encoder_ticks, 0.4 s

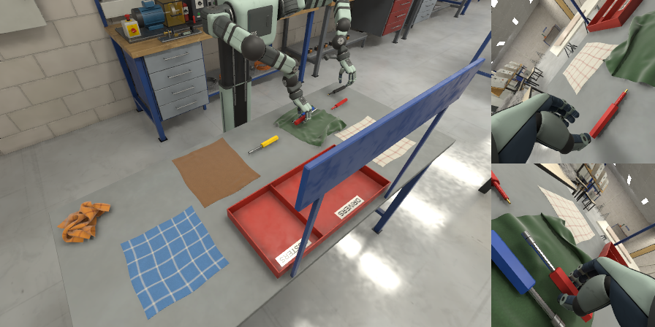R joints 88 6 60 96 51 41 -15, 476 19 33, 0 0 -100, 98 19 0, 15, tips 13 23 104, 18 51 105, 3 51 105, -10 53 102. L joints 122 74 34 123 35 31 -54, 444 332 112, 0 0 -100, -100 -4 0, 30, tips 13 -18 105, 17 -60 105, 4 -61 105, -11 -61 102. Torso joints 838. Base. Camera 1146 -794 770, -57 39 -72, 58 82 -1
3049,2111,2727,3138,2624,2516,1875,15,13,23,104,18,51,105,3,51,105,-10,53,102,3436,2892,2433,3451,2444,2406,1431,30,13,-18,105,17,-60,105,4,-61,105,-11,-61,102,838,0,0,2048

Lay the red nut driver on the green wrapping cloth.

3039,2108,2716,3129,2607,2522,1865,0,13,41,98,17,40,101,4,45,102,-10,50,101,3436,2892,2433,3451,2443,2406,1430,30,13,-18,105,17,-61,105,4,-61,105,-11,-60,102,838,0,0,2048
